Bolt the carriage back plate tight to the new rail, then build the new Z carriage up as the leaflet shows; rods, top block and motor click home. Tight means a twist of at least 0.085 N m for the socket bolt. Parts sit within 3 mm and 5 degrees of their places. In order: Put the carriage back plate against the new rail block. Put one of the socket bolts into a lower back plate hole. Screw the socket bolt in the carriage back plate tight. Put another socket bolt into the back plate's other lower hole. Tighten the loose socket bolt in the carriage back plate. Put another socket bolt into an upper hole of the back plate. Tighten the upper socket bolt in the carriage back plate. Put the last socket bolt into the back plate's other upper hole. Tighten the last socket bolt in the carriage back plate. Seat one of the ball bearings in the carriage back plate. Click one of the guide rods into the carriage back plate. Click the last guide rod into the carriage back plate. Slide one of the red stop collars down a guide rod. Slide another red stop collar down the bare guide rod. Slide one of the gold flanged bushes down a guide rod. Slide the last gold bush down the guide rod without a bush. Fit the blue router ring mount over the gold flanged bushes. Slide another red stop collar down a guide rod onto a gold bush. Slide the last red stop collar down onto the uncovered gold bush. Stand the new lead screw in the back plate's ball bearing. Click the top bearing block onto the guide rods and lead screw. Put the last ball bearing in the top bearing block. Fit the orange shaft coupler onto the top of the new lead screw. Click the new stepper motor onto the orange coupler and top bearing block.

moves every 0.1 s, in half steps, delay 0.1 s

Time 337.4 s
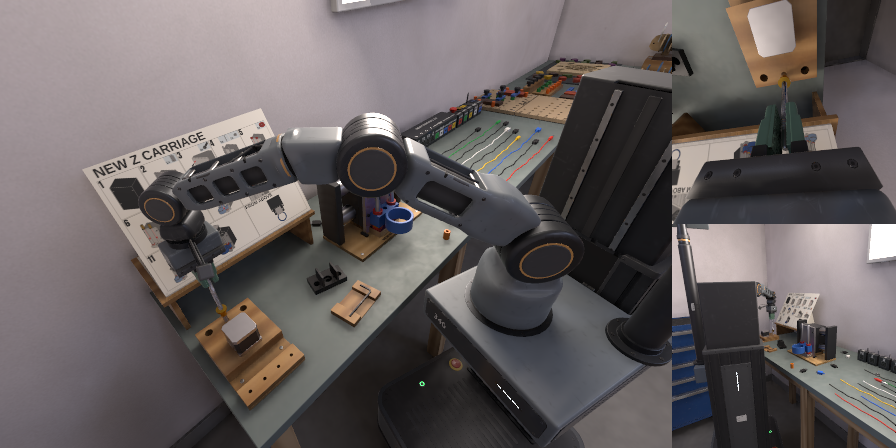C537 R427617362500600500430500429010e510551358

R518442511
R536456523
R561468541
R581476554
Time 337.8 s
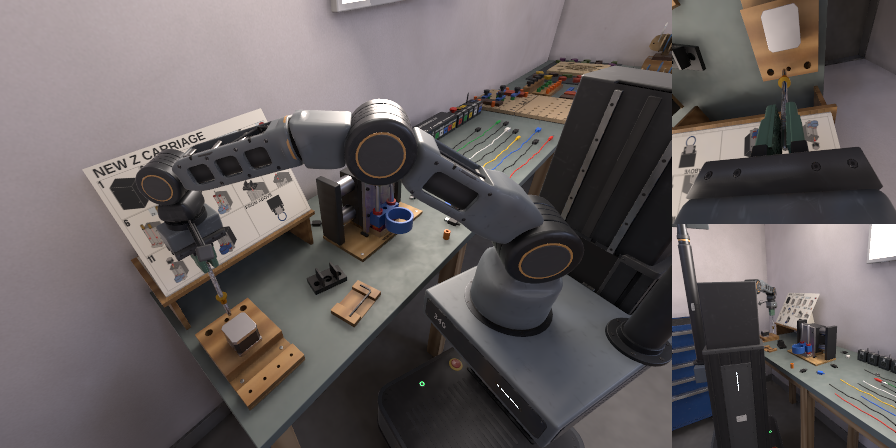C537 R430608365500600500430500429009e514546359

R592482561
R593484563
R593486563
R593486563
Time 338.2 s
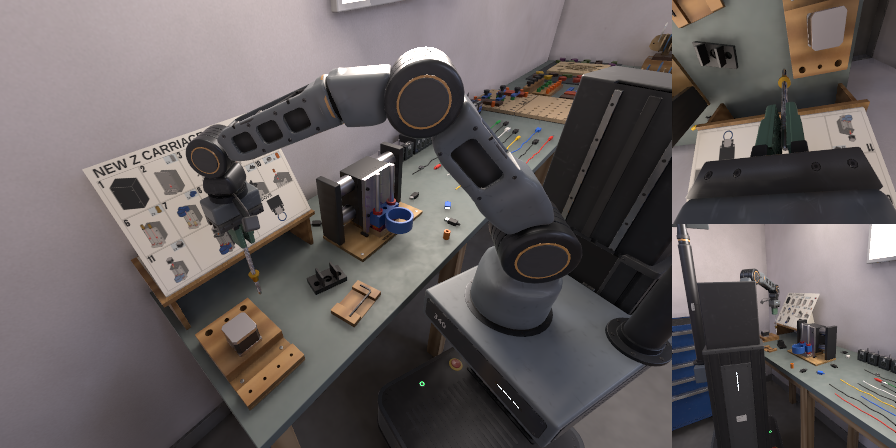C537 R448603377500600500430500429009e529531363

R591484565
R589482565
R589482567
R589480567
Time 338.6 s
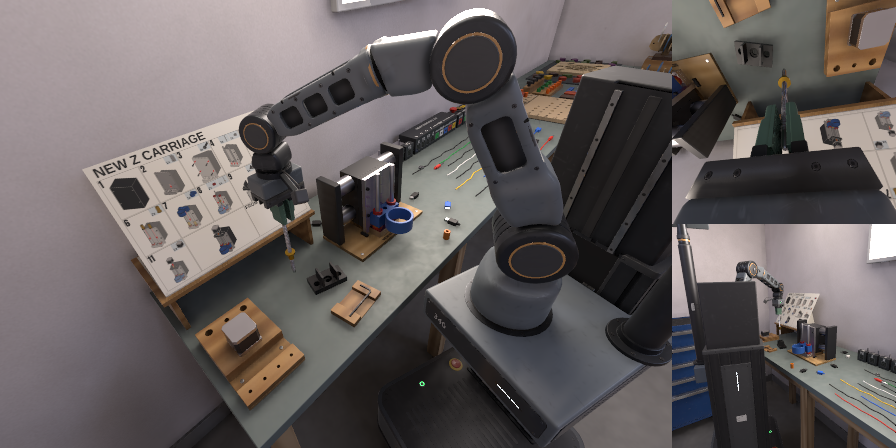C537 R468600390499600500430499429009e544522365

R587480568
R587480568
R591484565
R593486563
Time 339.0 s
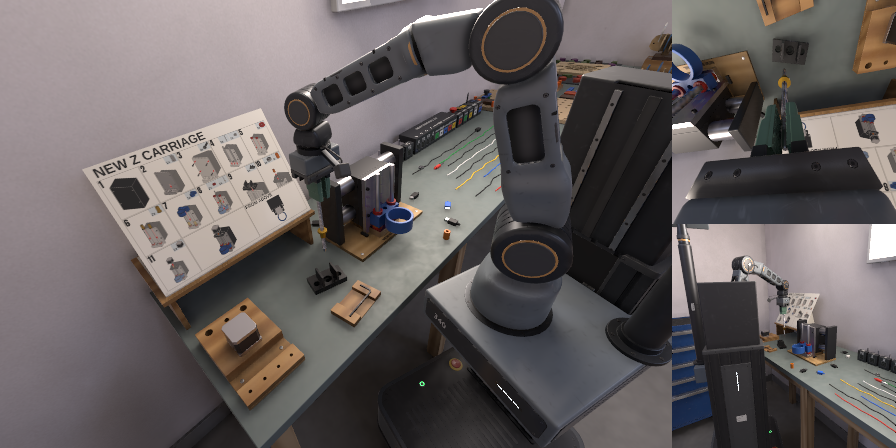C537 R487596404499600500430499429009e557518365

R595488562
R595490562502500498500
R595492562
R593494563
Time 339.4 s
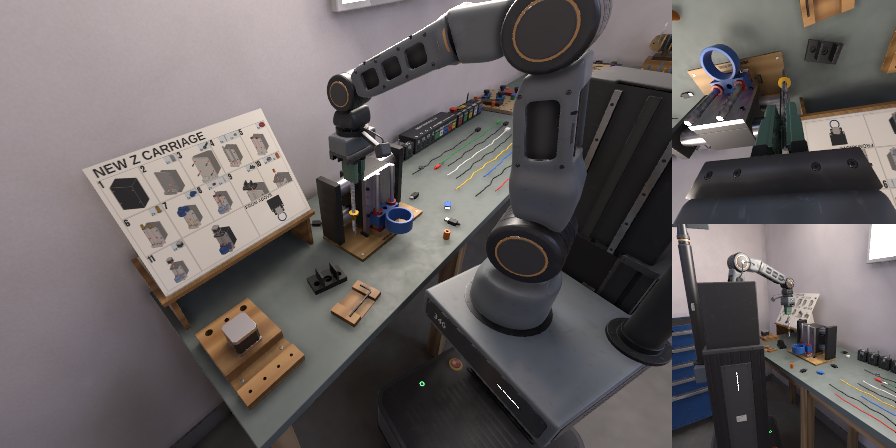C537 R509594418500600500430500429009e568516363

R589492567
R580490575
R555488585
R529492587
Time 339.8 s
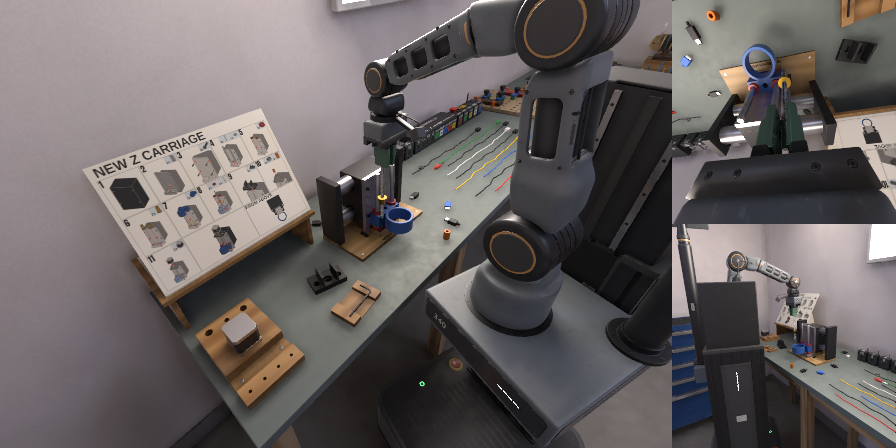C537 R526593430500600500430500429009e570516363

R503502570
R489512548
R489510524
R495504509
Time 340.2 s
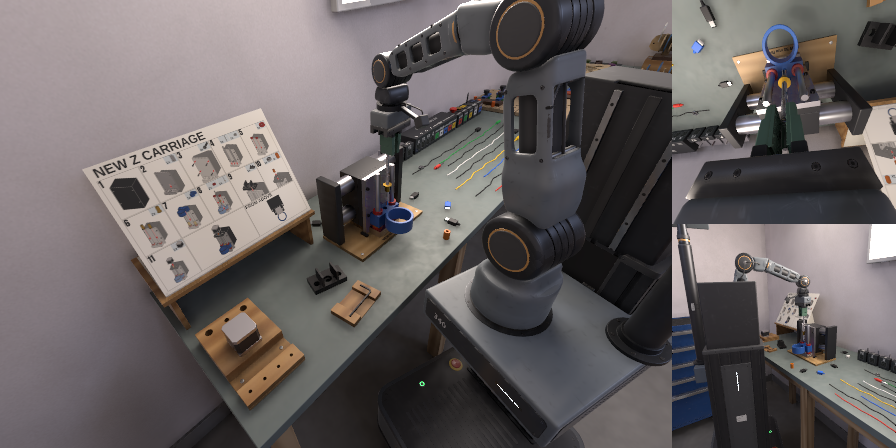C537 R528593445500600500430500429009e566518374

hold
hold
R496514501
R496532499
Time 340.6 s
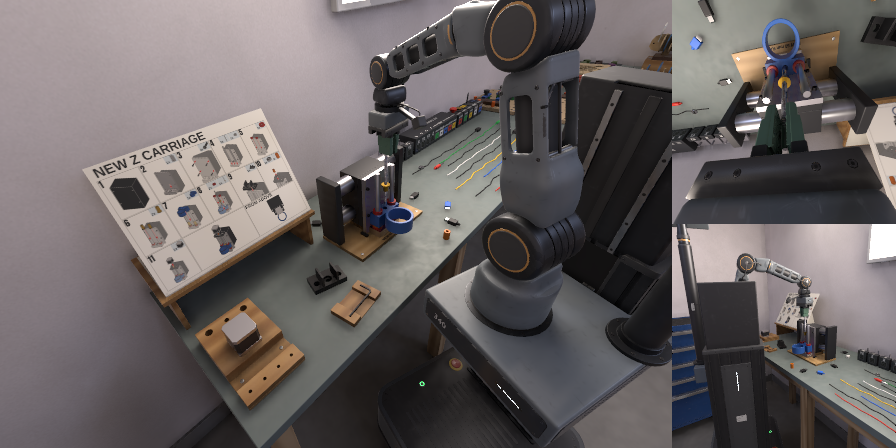C537 R528594446500600500430500429009e566518374

R498546498
R500550498
R500544500
R500536500
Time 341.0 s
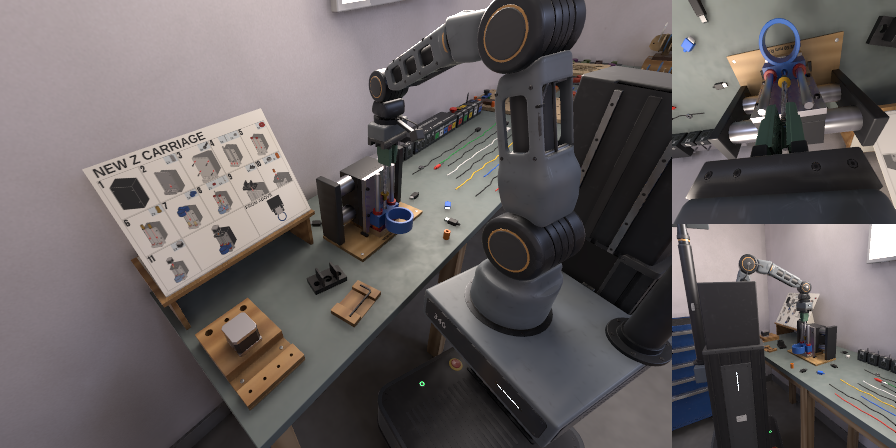C537 R527604445500600500430500429009e564519377

R500520500
hold
hold
hold
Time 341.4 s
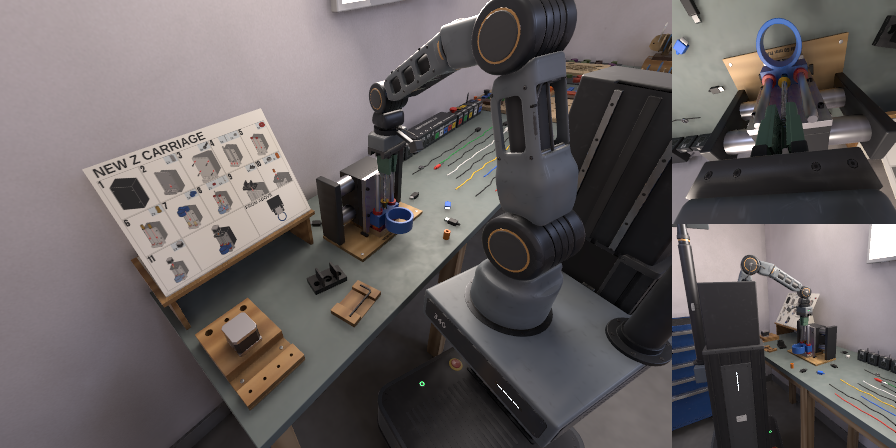C537 R527607445500600500430500429009e563520378

R500500500
R500504500
R500506500
R500508500
R500510500
R500512500
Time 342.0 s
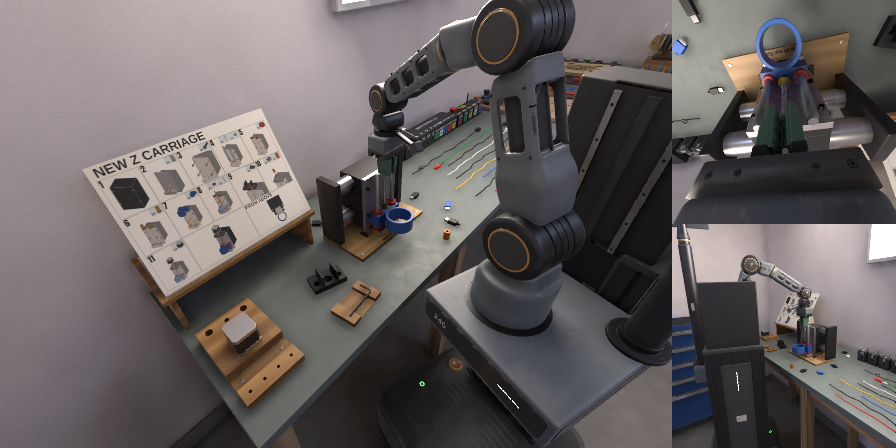C537 R527609445500600500430500429009e563520379

R500512500
R500510500
R500510500
R500510500
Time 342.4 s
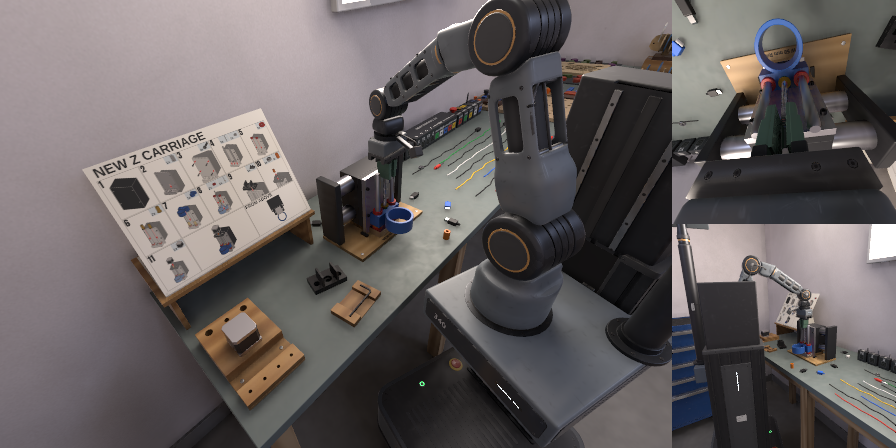C537 R527611445500600500430500429009e563520380

R500508500
hold
hold
R500500500
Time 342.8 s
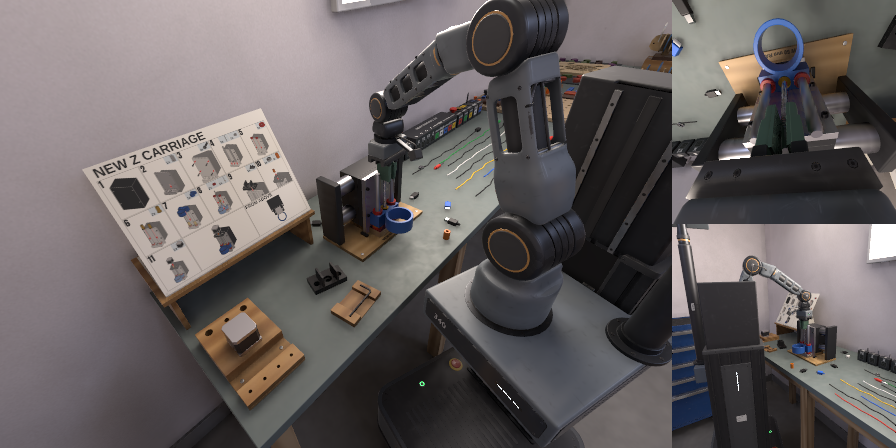C537 R527613445500600500430500429009e562521380

R498500500500500500506
hold
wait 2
R500496500
R500470500
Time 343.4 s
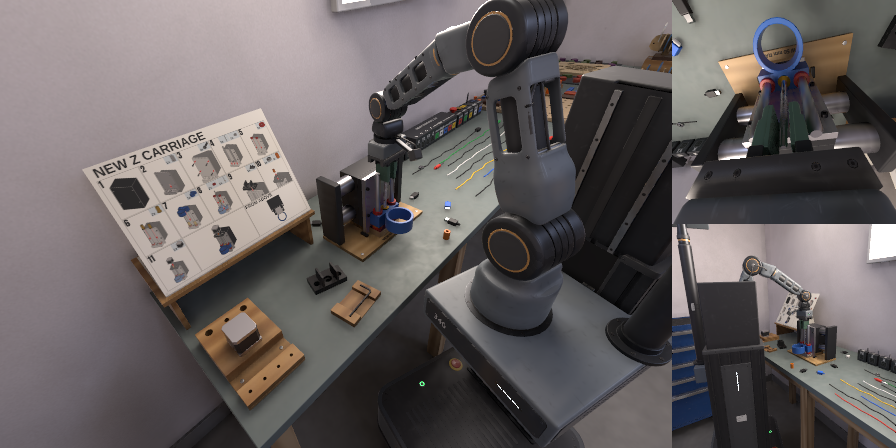C537 R527613445500600500430500429015e562521380

R500444498500500500504
R492442489
R480458477500500500510
R457484454
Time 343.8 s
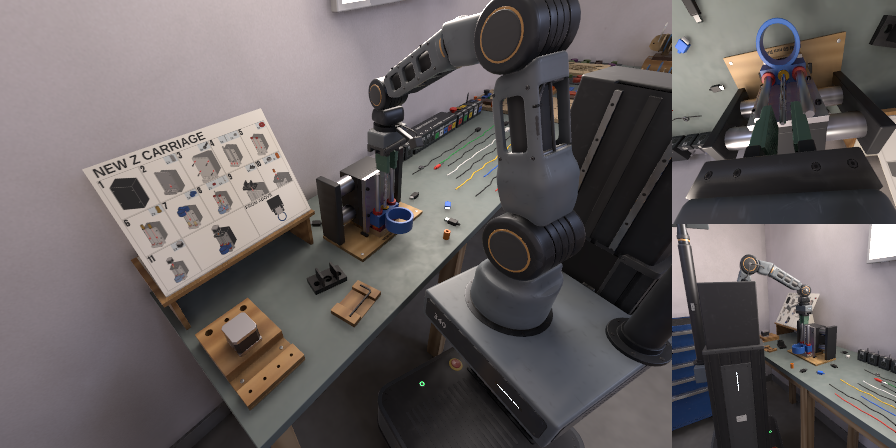C537 R526604444500600500430500429019e564519377

R437506431500500500513
R427522418498504500500
R429530418498510500516
R435544421500514500500
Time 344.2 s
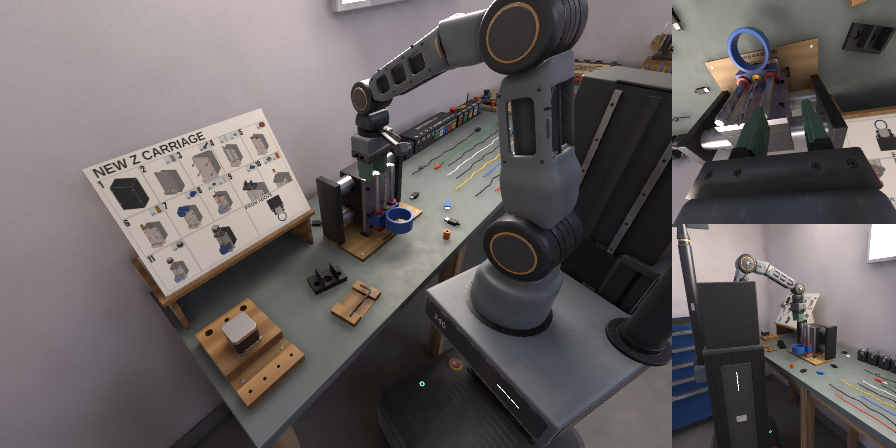C537 R513604430500600500428500430046e562518371

R440558422500516502512
R442566424498516502500
R442568426498516500500
R443572430500516500500
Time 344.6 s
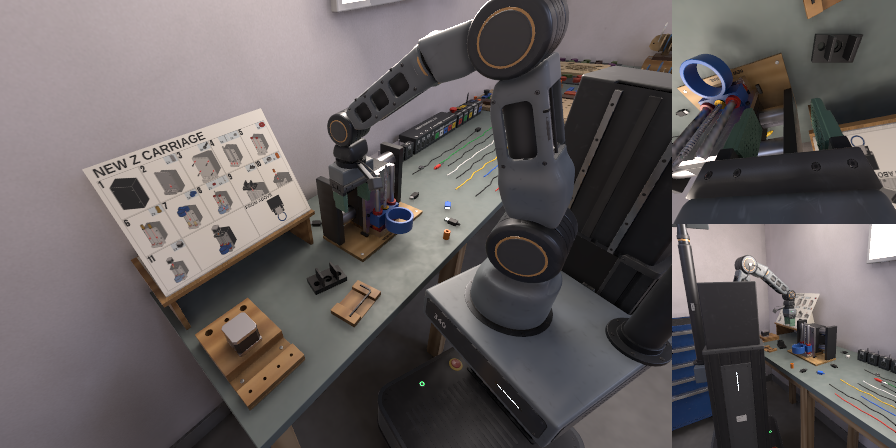C537 R502615415500600500422500438062e557519370

R443576434500516502500
R444580438498516502500
R447582443498514500500
R459576460500510500500
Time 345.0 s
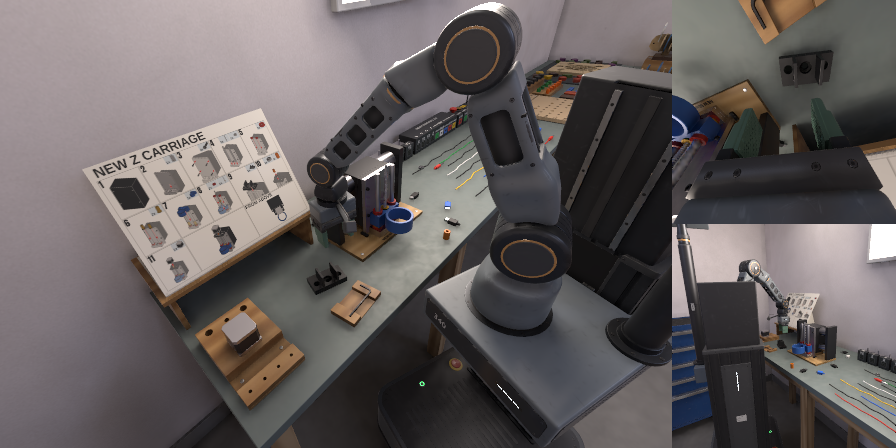C537 R488632400500600500414500448062e541525372

R474562474500506502500
R488534488
hold
hold
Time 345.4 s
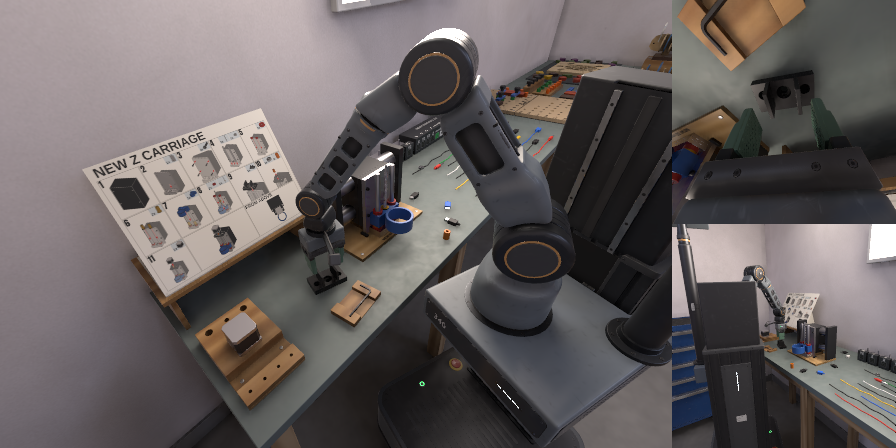C537 R483643395500600500412500452062e535529372

hold
R500518502
R501536504
R499546504
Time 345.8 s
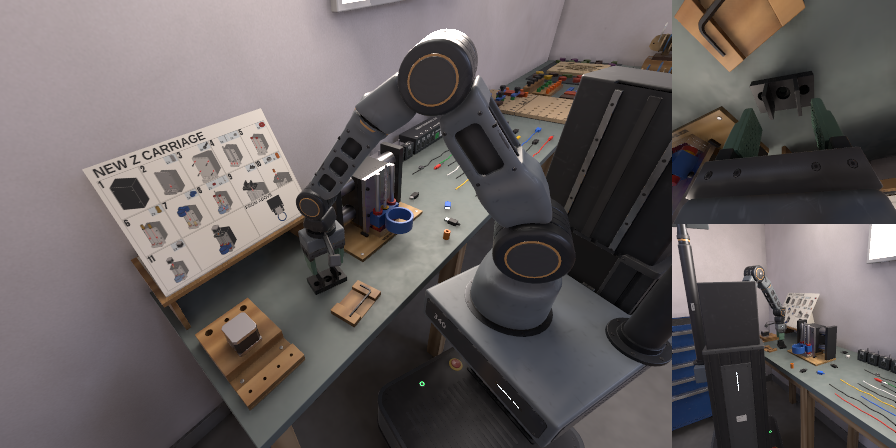C537 R484645395500600500412500452062e533531373

R500546502
R500542500
R500536500
R500522500
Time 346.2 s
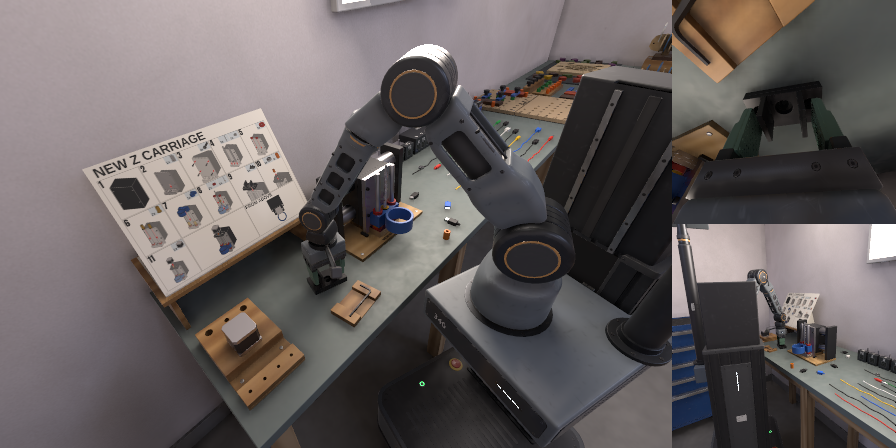C537 R483654396500600500412500452062e528535376

hold
R500502500500500500460
R500502500500500500460
R500502500500500500460
hold
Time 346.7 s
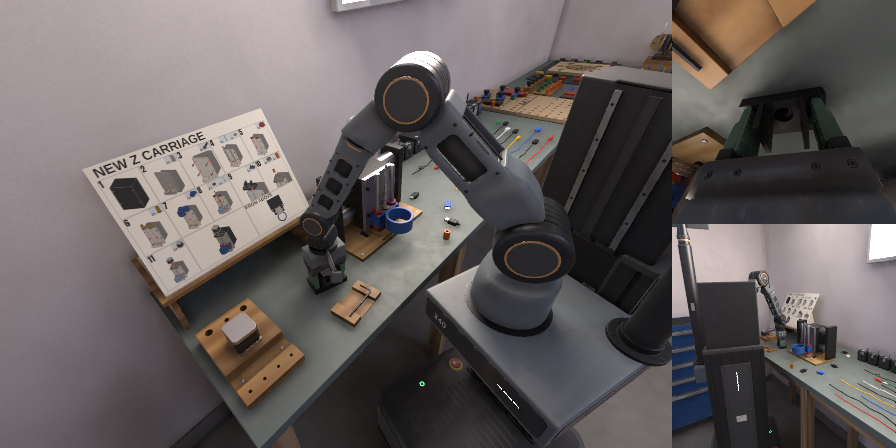C537 R484656395500600500412500452062e527536376

R500502500500500500460
R500502500500500500460
R500502500500500500490
R500502500500500500490
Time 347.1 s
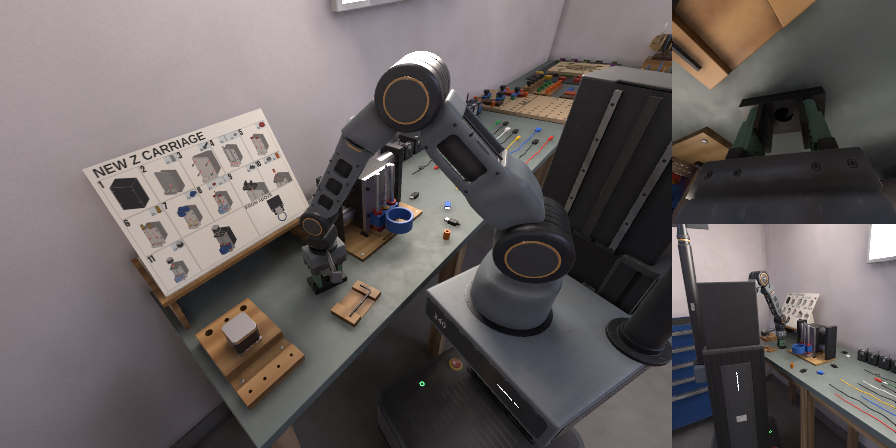C537 R484656396500600500412500452047e527536376

R500502500500500500490
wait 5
R502480502
R507456507
R519430519500496500500
R531418530500494500500
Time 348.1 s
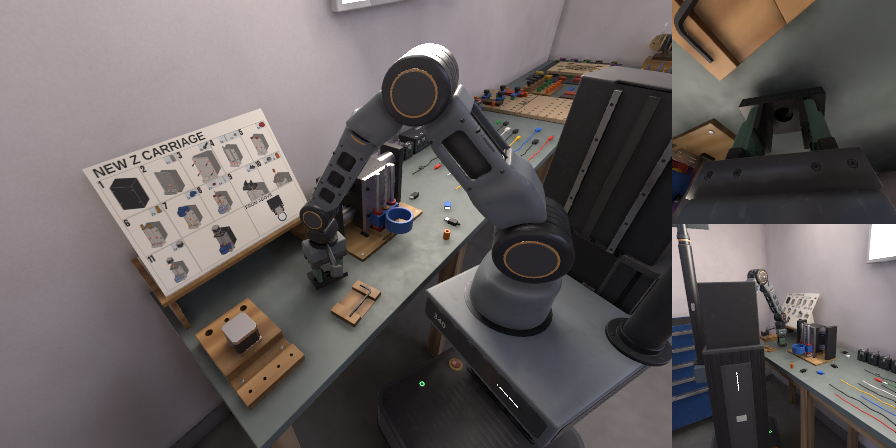C537 R486648397500600500413500451047e533531375

R536412539500492500500
R541412542500490500500
R541412544500490500500
R543414546500490500500
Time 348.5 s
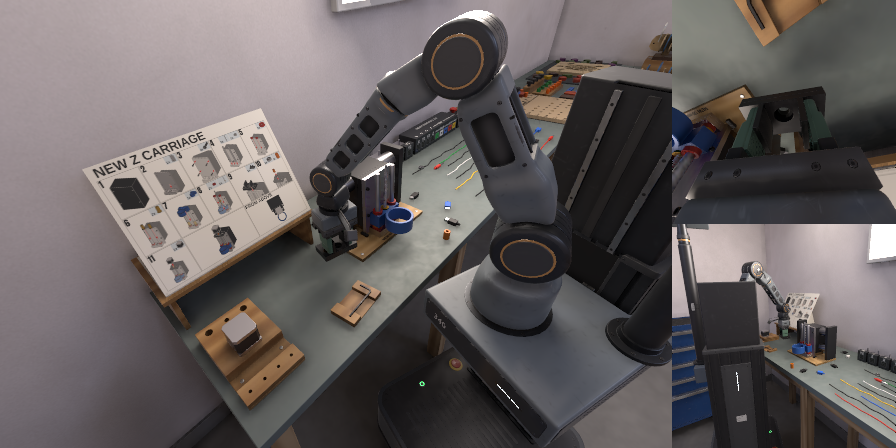C537 R493632405500600500416500446047e544525373

R544414548502488498500
R544416550502488498500
R544416550500488500500
R544416552500486500500
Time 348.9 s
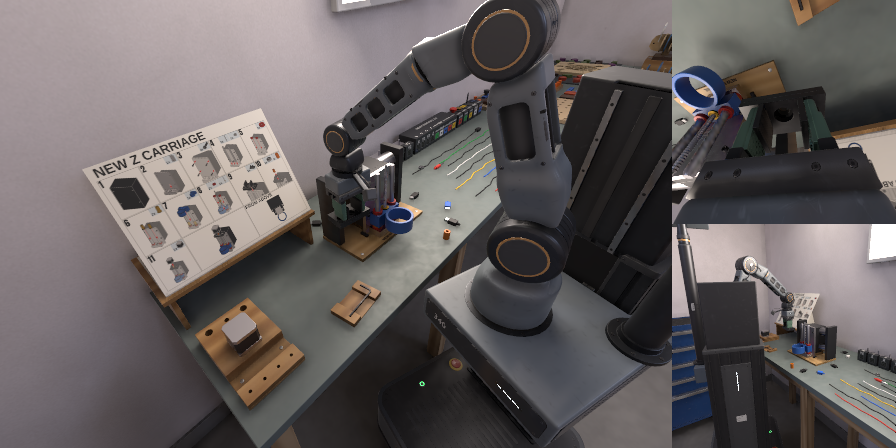C537 R502615415500600500421500439047e556519370

R543418554502486500500
R543424556502488498500
R548440565500490498500
R556456576500490500500
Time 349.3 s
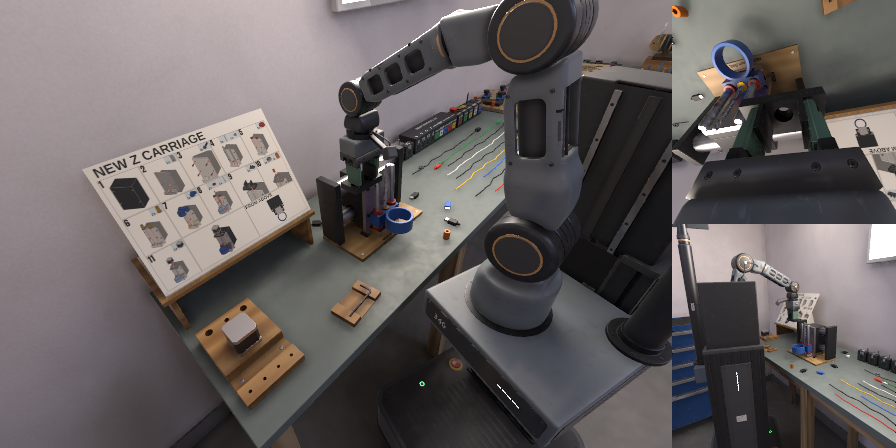C537 R513597428500600500427500431047e565517368

R559474582
R557488580502496500500
R544504564
R531514544
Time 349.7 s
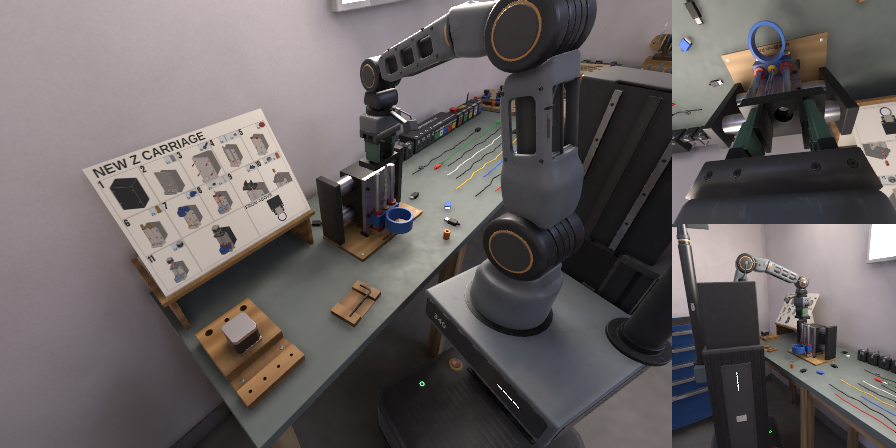C537 R523594442500600500430500429047e565518372

R515512522
hold
hold
hold
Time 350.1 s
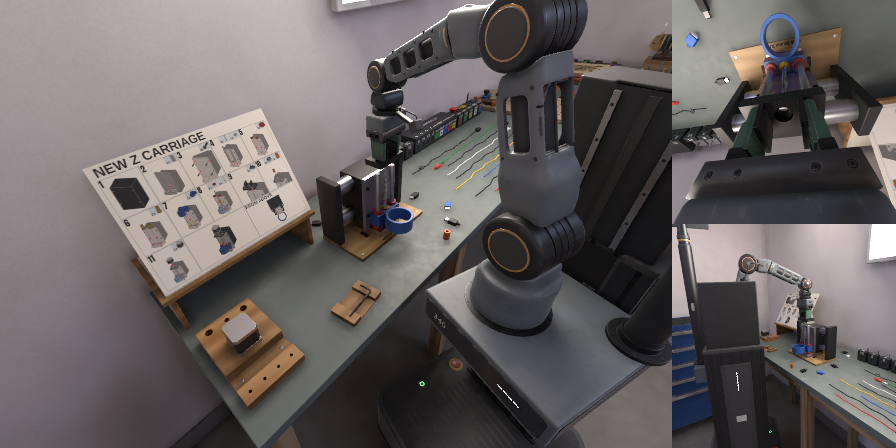C537 R526596447500600500430500429047e565519376

R498504498500502498500
R496512499
R498518500
R500522500
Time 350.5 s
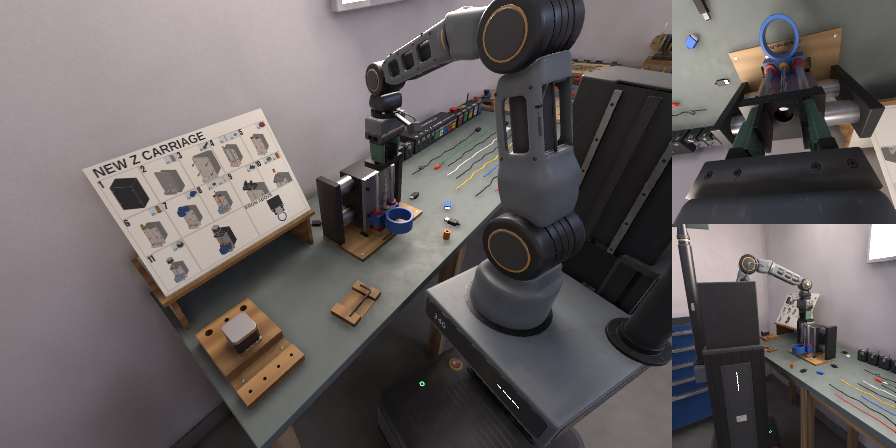C537 R526598446501600500429501429047e564519376

R500522500
R500520500
R500520500
R500520500
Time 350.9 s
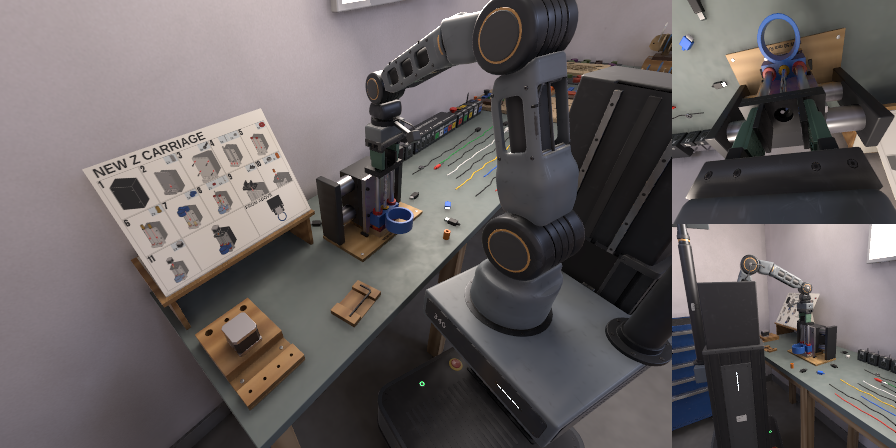C537 R526603446501600500429501429047e563520378

R500520498
R500518498
R500516498
R500522498498500498500
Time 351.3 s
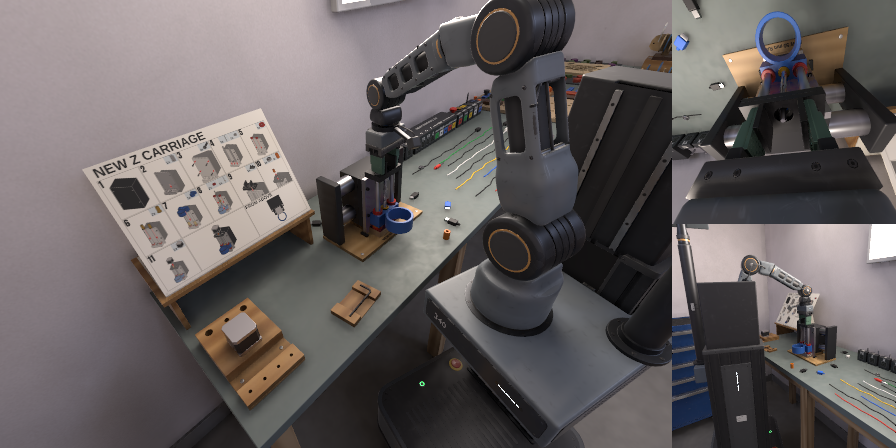C537 R526605446500600501429500429047e563520379

R500526498
R500530498
R500532498
hold
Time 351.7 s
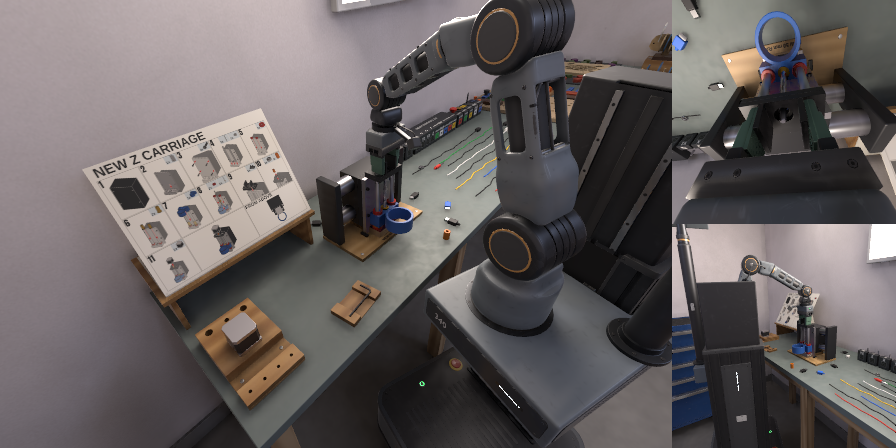C537 R526606447500600500429500429047e563520379

hold
R500520498
R500508498
R500500498
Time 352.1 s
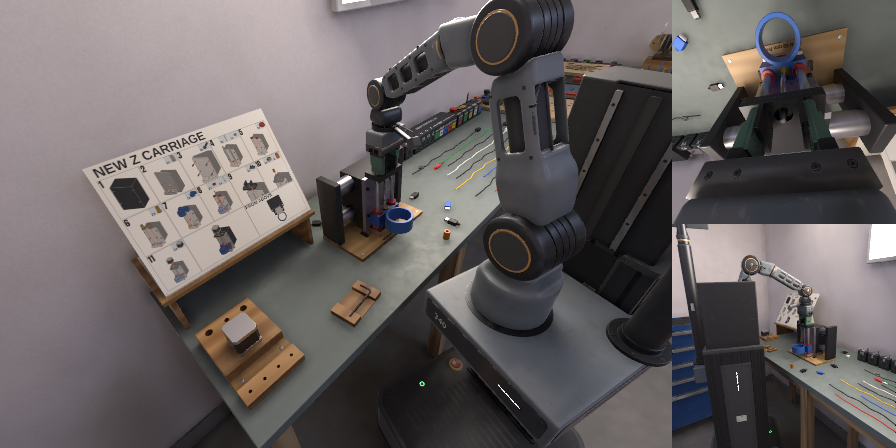C537 R526606447500600500429500429047e563520379

R500494498
R500492498
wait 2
R500496498
R500500498500500498510
R500500498500500498509
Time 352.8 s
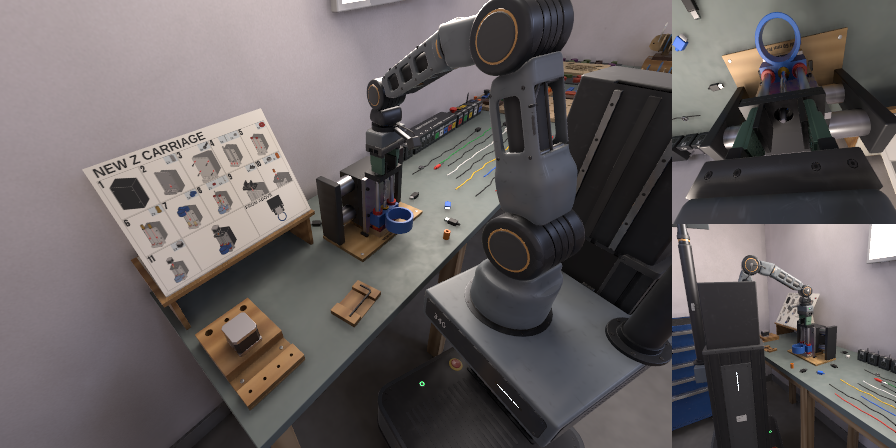C537 R526606447500600500429500429047e563520379

hold
hold
hold
hold
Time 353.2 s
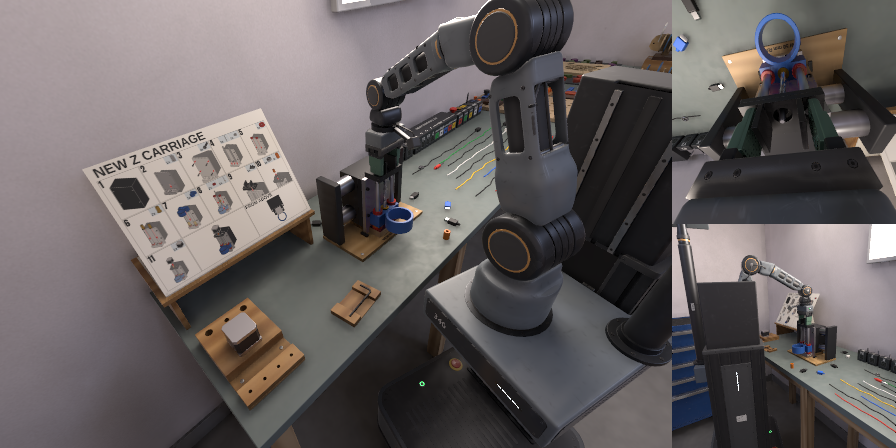C537 R526606446500600500429500429056e563520379

R500496500
R500470500
R502442502500498498500
R514432512501490494497
R531440528502480490500
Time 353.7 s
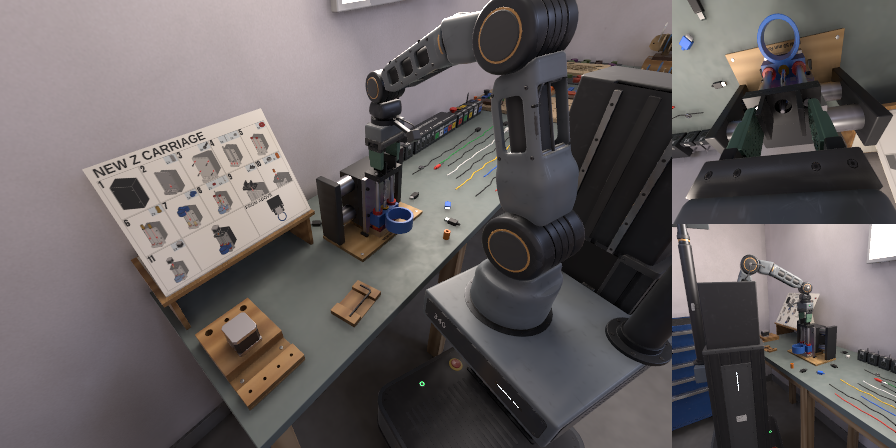C537 R526598447502600500430501428056e564519377

R546460550504470485500
R558484564504466483495
R562510573504464483500
R562526573504464483497
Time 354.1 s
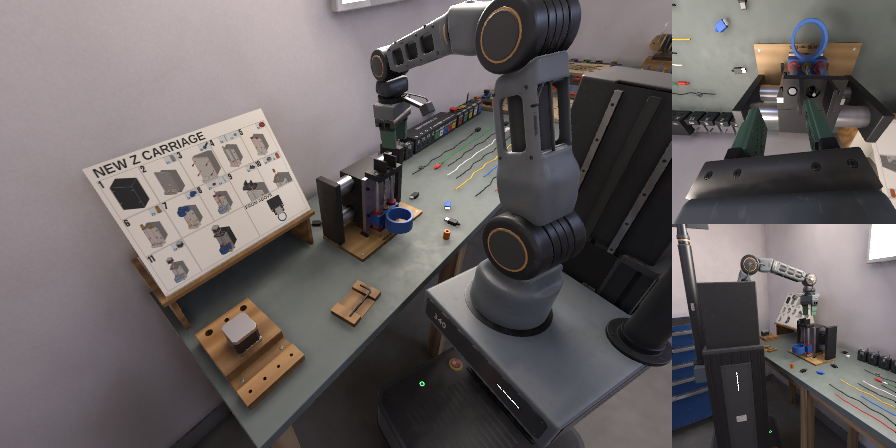C537 R537591458511599503448509415048e564521382

R560536572505464481500
R555540568505466481497
R551542569505464481500
R547544570505464483500
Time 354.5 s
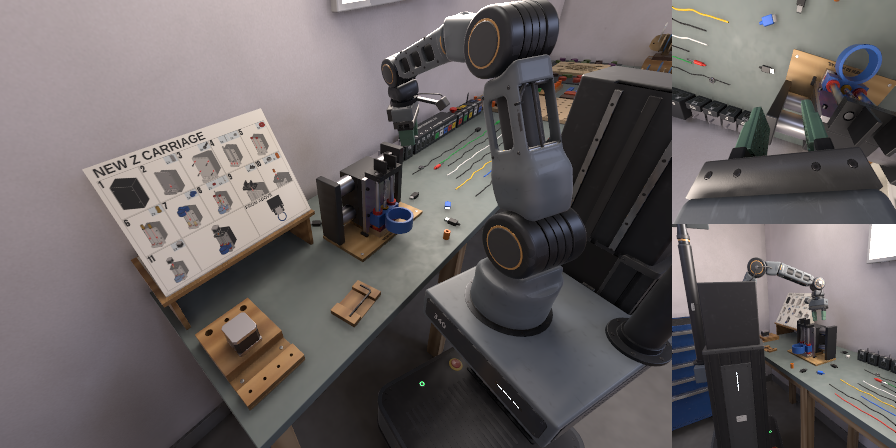C537 R549598472522597510473516405042e564525392

R543544568505464483500
R539544569505464483495
R535544568505464483500
R533544568505464483500
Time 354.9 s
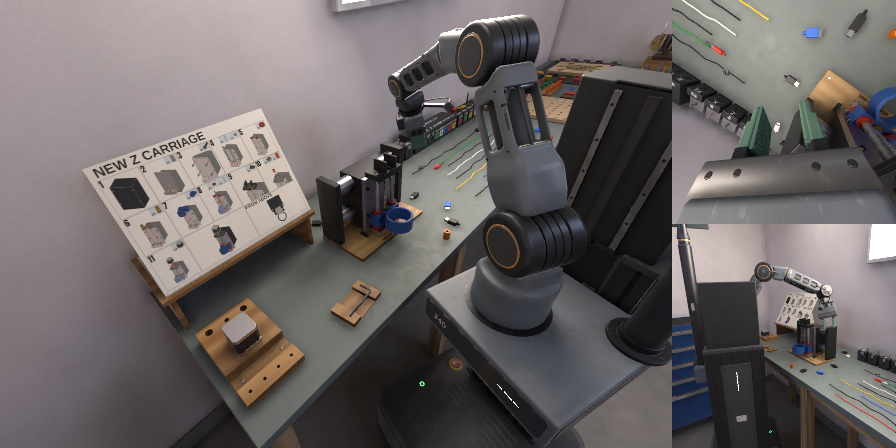C537 R557606485529594518498520402037e564530399

R529542570505464483500
R525542571505464481495
R523544571505464481500
R521544570505464483500
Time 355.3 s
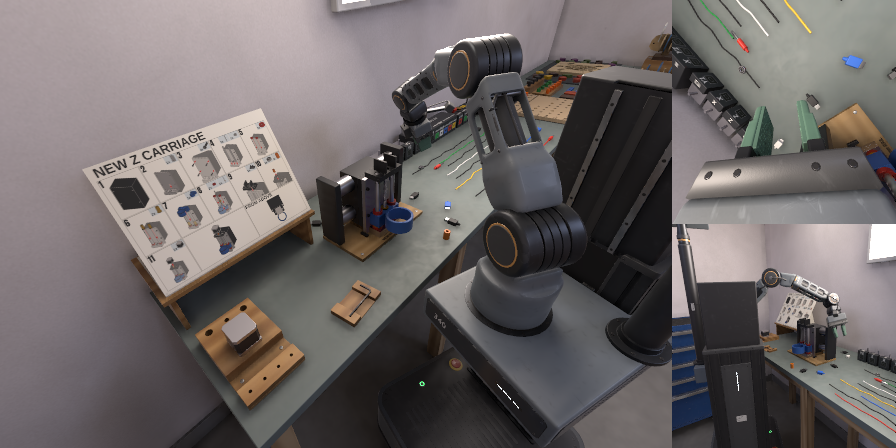C537 R564615500535589529526521406032e564538409

R519544570505464483500
R517542570505464483500
R515544571505464483500
R515544573505464483500
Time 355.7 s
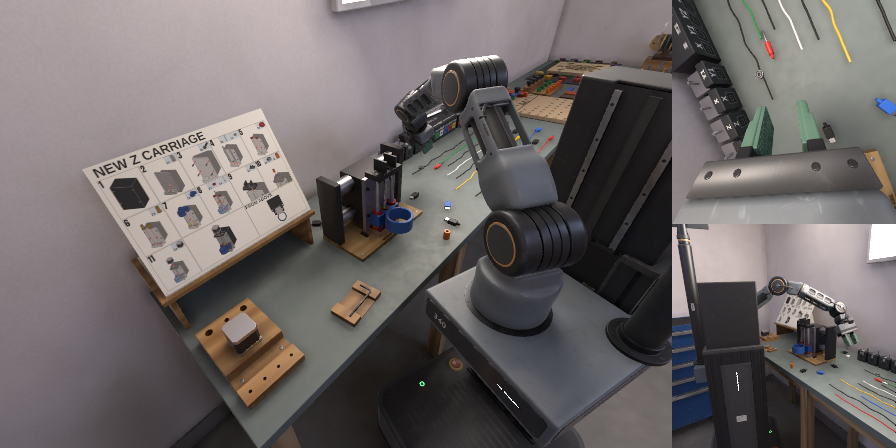C537 R569625516537583542555517418032e565551420

R515544573505464483500
R517542570505464483500
R518544568506464485500
R518546568506462485500
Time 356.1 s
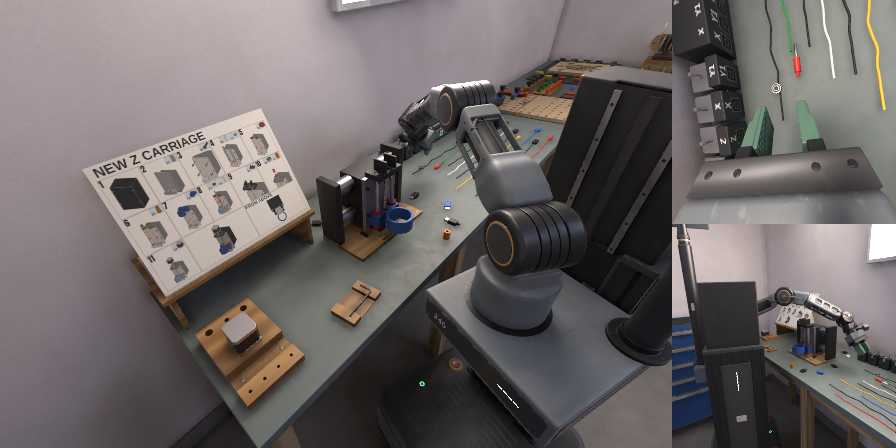C537 R573634531534577553576511436032e567565427

R516550564505462483500
R515554558504464483500
R506552542504470487500
R500544526504478489500
